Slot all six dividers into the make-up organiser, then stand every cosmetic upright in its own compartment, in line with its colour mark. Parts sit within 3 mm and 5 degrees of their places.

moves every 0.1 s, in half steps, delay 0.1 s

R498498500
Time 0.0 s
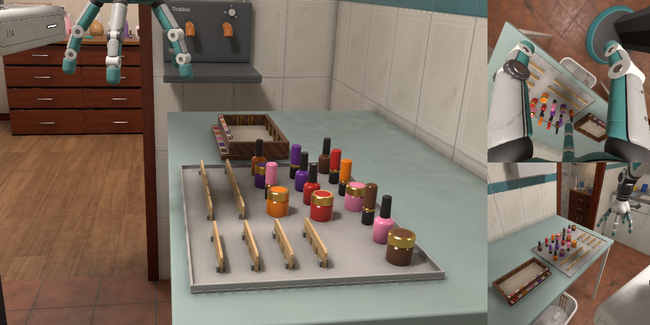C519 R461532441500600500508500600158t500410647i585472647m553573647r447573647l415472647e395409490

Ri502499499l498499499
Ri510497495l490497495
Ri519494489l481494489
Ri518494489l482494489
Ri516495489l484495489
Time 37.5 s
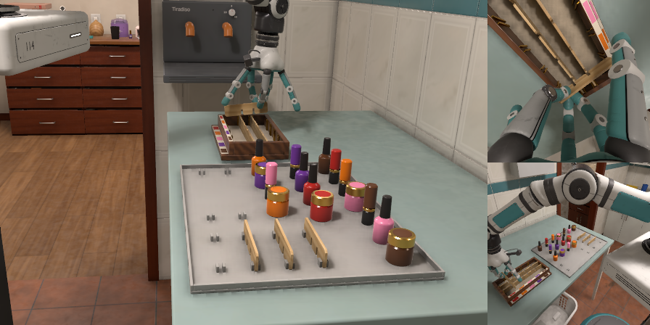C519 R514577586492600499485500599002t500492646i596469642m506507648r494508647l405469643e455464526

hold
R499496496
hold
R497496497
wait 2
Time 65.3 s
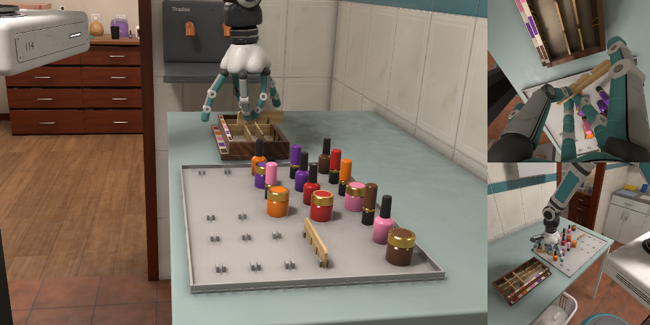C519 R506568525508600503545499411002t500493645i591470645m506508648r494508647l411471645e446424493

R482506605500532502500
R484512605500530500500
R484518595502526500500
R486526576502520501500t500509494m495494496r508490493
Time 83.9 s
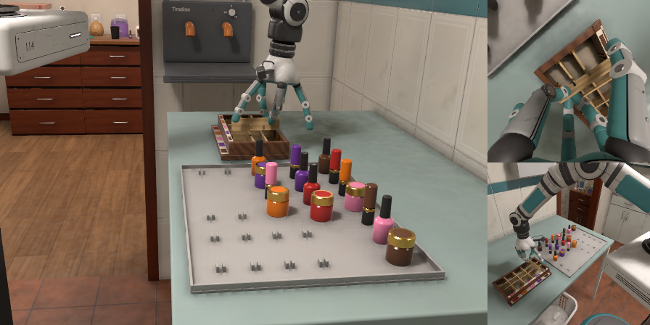C519 R520578549489599500485499599002t500492646i589471645m506508648r494507648l411471645e460450508

hold
R495492495
R487490491
R475492483502502500500
R466496479504504499500
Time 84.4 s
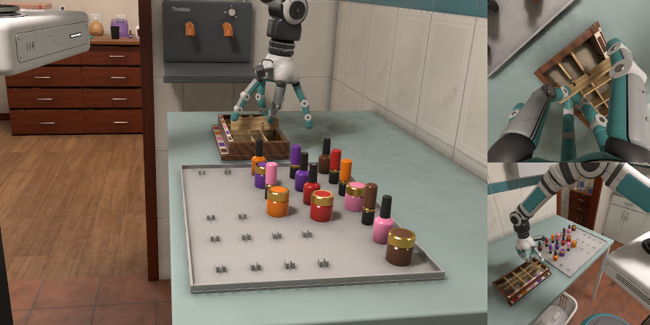C519 R519577548489599500485499599002t500492646i589471645m506508648r494507648l411471645e460448508

R473500482504502499500
R483506490m491490492
R493504496
hold
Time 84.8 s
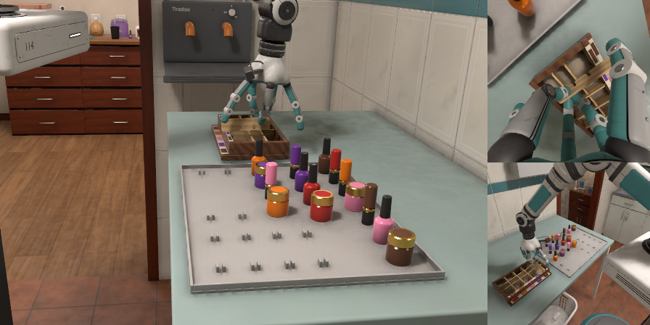C519 R514578545489599502486497599002t500492646i589471645m506508648r494507648l411471645e458444506

hold
R495502497
R495508497500502500500
R497512497
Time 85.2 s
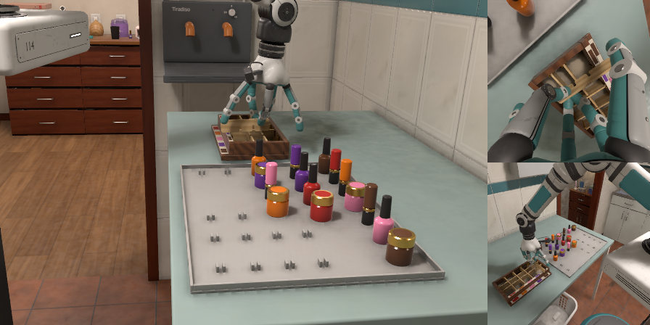C519 R514578545489599502486497599002t500492646i589471645m506507648r494507648l411471645e458444506

R498514499502502501500
R498512499m490490492r508490493
R498506499
R498502499
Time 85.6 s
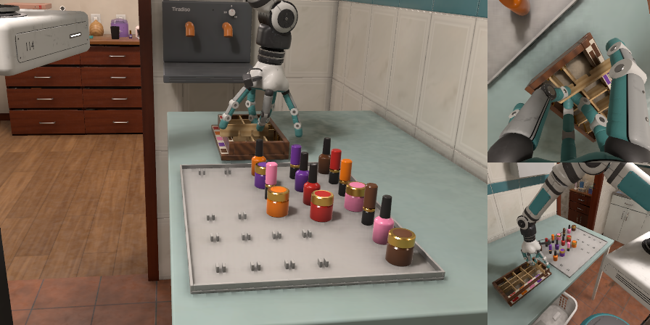C519 R513582545488599503487496599002t500492646i589471645m506507648r494507648l411471645e459446506

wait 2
Rt500505498m495495496r504495497
Rt500501500m499500500r500500501
Rt500499500m500501500r500501500
Rr500501499
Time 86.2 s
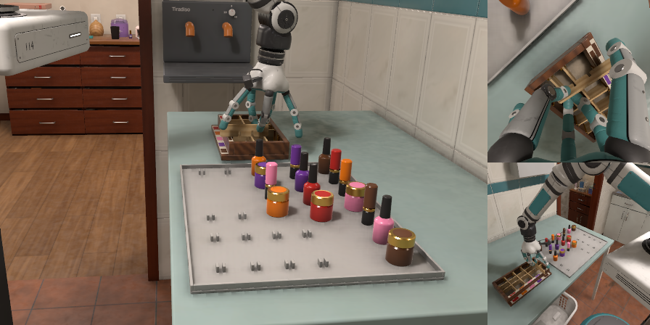C519 R514582545488599503487496599003t500492646i589471645m506508648r493508648l411471645e459447506

Rt500499499m500500499r500500499
Rt500499499m501501499r500501499
Rt500496499m502503499r498503499
Rt500496500m502503500
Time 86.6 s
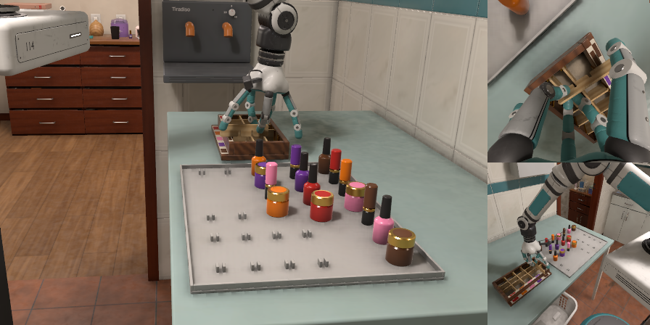C519 R513582545488599503488496599006t500490646i589471645m507509648r492509648l411471645e459447506

Ri507498497l493498496
Rt500499501i513496492m501501500r500501500l487496492
R500492498i513496492l484495490
R500480498i513496491l487496491
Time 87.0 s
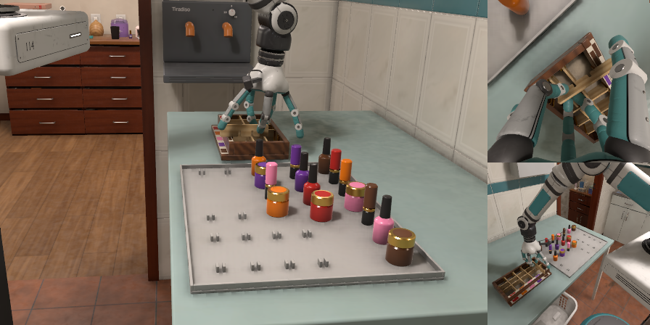C519 R513582545488599503488496599013t500486646i595469643m509512647r491512647l405469642e459447506

R498466499498500500500i511496492l490497492
R497452497496498501500i509497493l492498493
R498456499494498501500i506498495l494498495
R500476498492498502500m499500499
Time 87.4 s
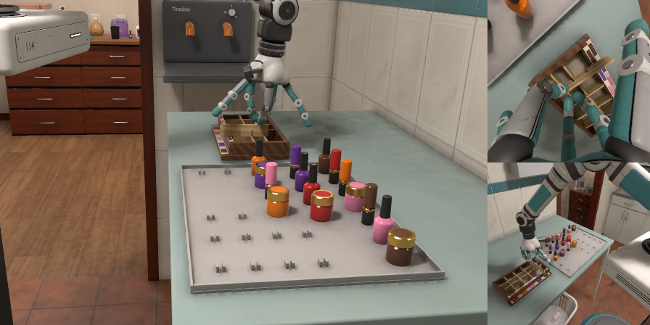C519 R514576545488599502487497599013t500486646i610465632m509512647r491512647l391465632e457443506

R500494500494498501500
Rr501500500
R498498499
hold
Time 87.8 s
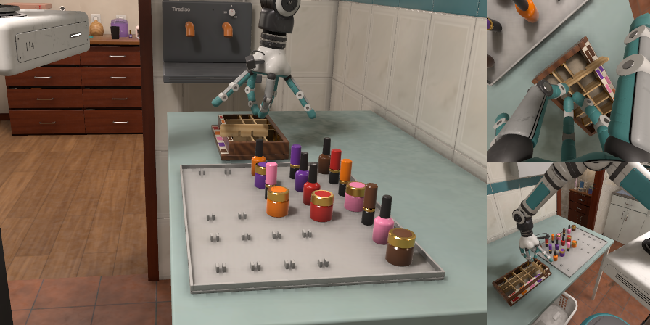C519 R514573545487599497486501599012t500486646i612464630m508512646r491512647l387463629e457443506

hold
R498506499t500498500m501501500r499501499
R498516499502502501500
R497526497r499501500
R497532497500502502500
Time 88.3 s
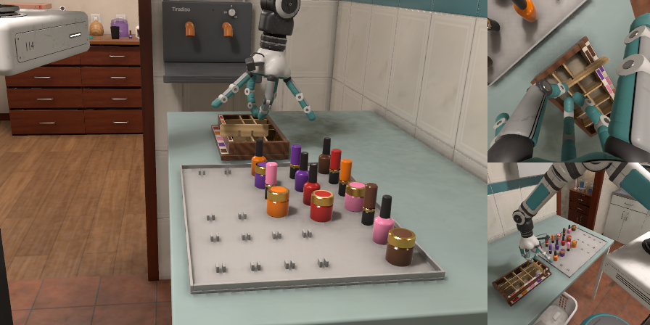C519 R514575545486599498486500599014t500485646i612464630m508512646r491512646l387463629e457444506

R498526499500502500500
R498516499
hold
hold
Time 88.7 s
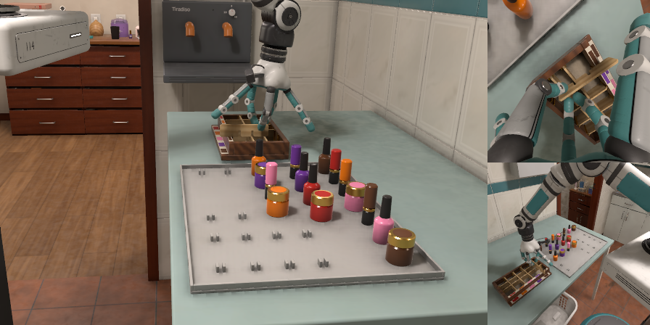C519 R514581545486599498488500599015t500484646i612464630m509513646r491513647l387463629e459448507

hold
R498498499t500503500m499498500r502497500
Rt500505500m498497500r503496500
Rm498496500r503496499
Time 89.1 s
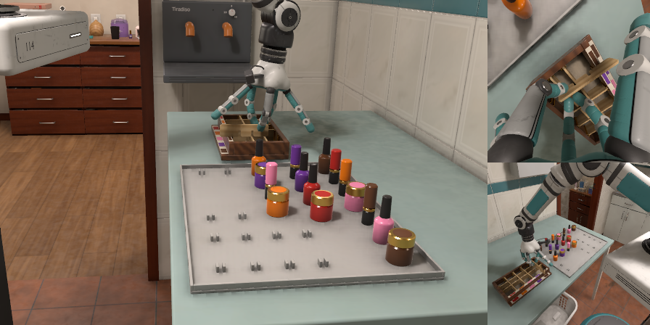C519 R514581545486599499488500599013t500486646i612464630m508512646r491512647l387463629e459448507

Rt500505500m498496500r503495499
Rt500505500m497496500r503496500
Rt500505500m497496500r503496500
Rt500501499m499499499r501499499
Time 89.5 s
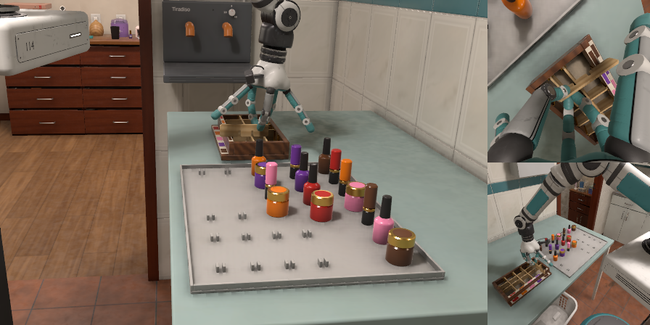C519 R514581545486599499488500599004t500491647i612464630m507508648r493508648l387463629e459448507

Rt500505496i499500500m497497496r504496496l502501502
Rt500509494i496501503m494494495r506493494l506502505
Rt500511493i494502505m493492494r507491493
Ri494502505l506502505
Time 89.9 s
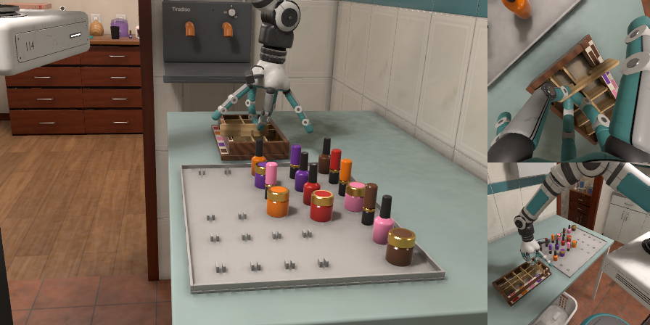C519 R514581545486599498488500599003t500492646i610464632m507508646r494508647l391465632e459448507

Rt500510494i494502505r506492494l506502505
R498492499i494502505l506502505
R498480499i494502504l506502504
R507472502501498498500i494502504l506502504
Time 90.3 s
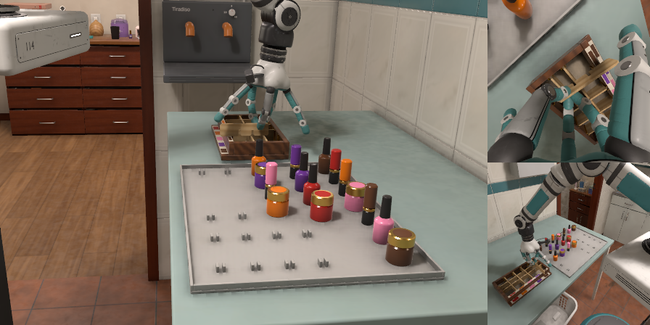C519 R514580545486599499488500599002t500492646i603467638m506508646r494507646l397467638e459448507

R524474513502496493500i493502504l507502504
R531484517500496492500i493502504l507502504
R524498515500498492500i493502504l507502504
R514504507i494502503l506502503
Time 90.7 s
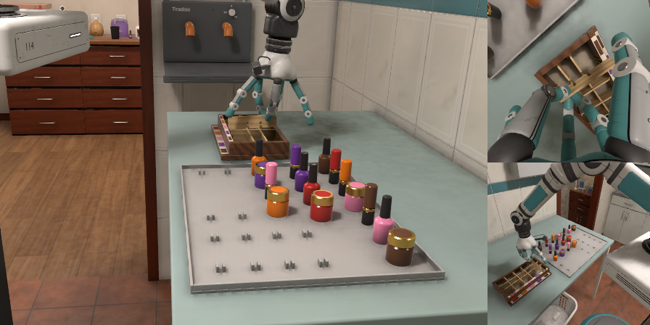C519 R519576548490600499485500599002t500492646i595469642m506508646r494507646l405469642e459447507

hold
R500498498
hold
R498498499500498500500
hold
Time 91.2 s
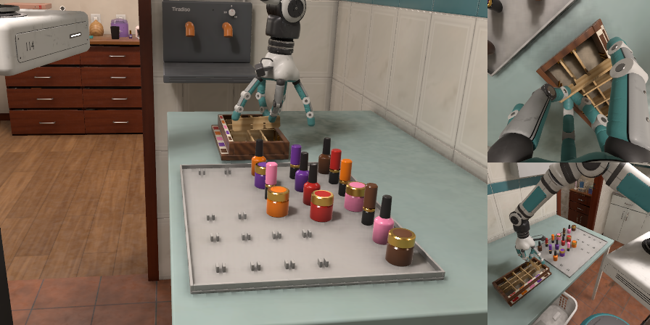C519 R520577549492600499485500599002t500492646i590471645m506508646r494507646l410471645e459448508

hold
R497504497
R495510497
R496512499
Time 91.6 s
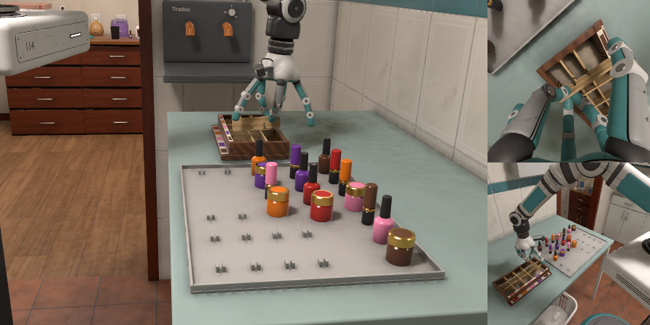C519 R520577549492600499485500599002t500492646i590471645m506508646r494507646l410471645e459448508

R498510499t500509495i499500501m493492494r506493495
R500508498
R498506499
R498504499
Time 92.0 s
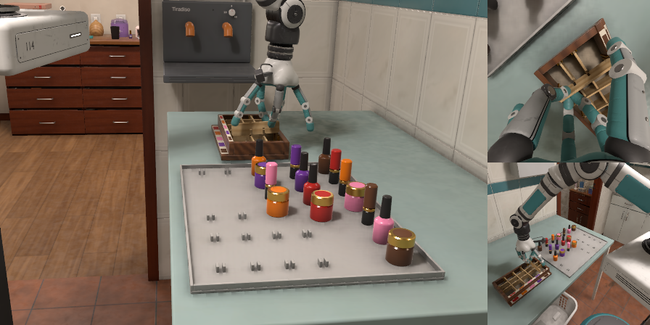C519 R520580549491600499485500599002t500492646i590471645m506508646r494507646l410471645e460450509

R496504499
R495504497
R495504497499500502500
R497504497499500504500
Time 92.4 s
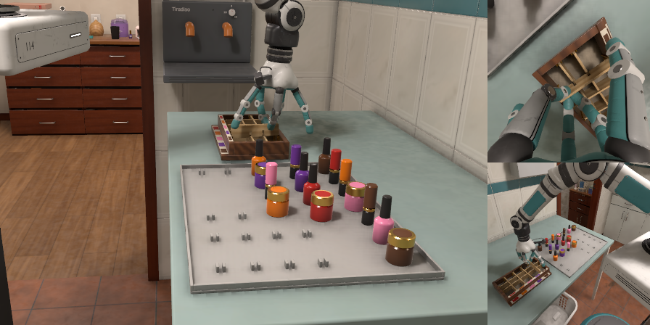C519 R520582549492600499485500599002t500492646i589471646m506508646r494507647l410471645e460451509

R500504498499500506500
R500504498
R500504498
hold
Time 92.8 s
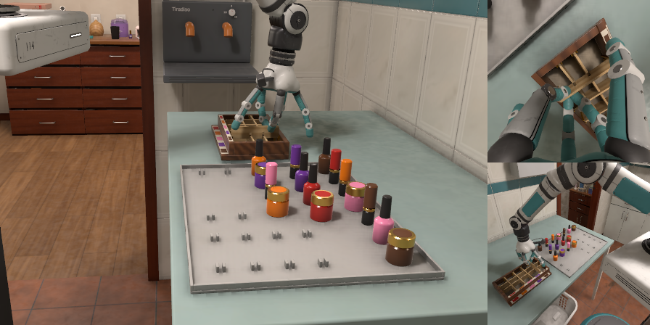C519 R520583549488599498485500599002t500492646i589471646m506508646r494507647l410471645e462453509

hold
hold
R500504498
R500510500
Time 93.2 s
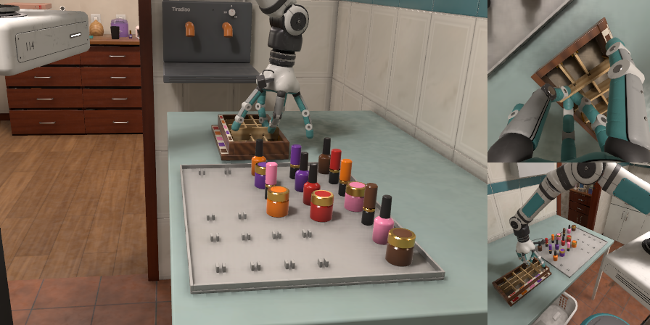C519 R520583549488599498485500599002t500492646i589471646m506508646r494507647l410471645e462454509

R498512499
R498512499
R498512499
R498510499500500502500
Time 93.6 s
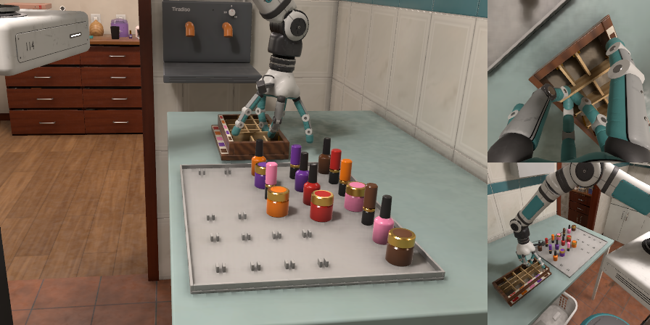C519 R520587549488599498485500599002t500492646i589471646m506508646r494507647l410471645e463456510

R500508498i500500499m493491493
R500506498499500502500
hold
hold
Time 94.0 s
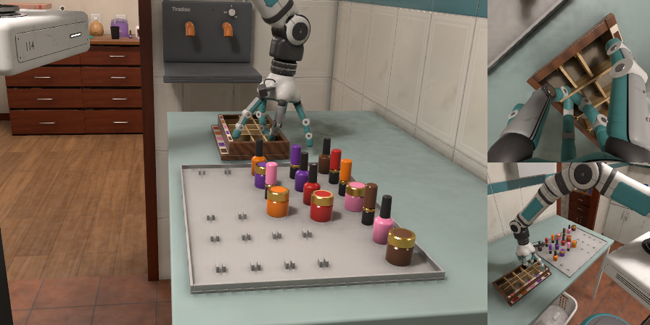C519 R521588549486599498484500599002t500492646i589471645m506507646r494507646l410471645e464458510

hold
Rt500507496m494494496r504495497
R495500497t500502499m498498499r501498499
R495498497t500499500m500501500r500501500
R495496497r500501500
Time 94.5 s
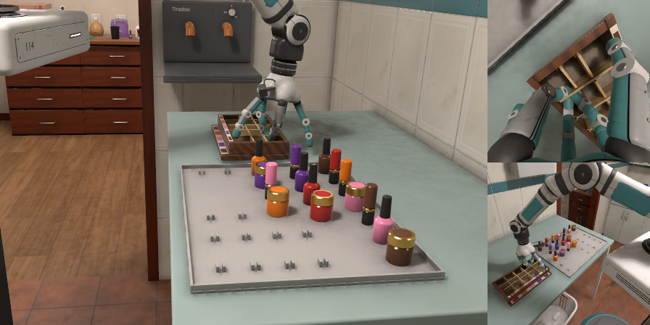C519 R521588549486599498484500599003t500491646i589471645m506508646r494507647l410471645e464458510

R495486497t500500499m501501499r500501499
R497472497t500499499r500501499
R503450487500504500500t500497500i501500499m502502500r499502500l499500499
R509436471502510500500t500496500m501501500r499502500
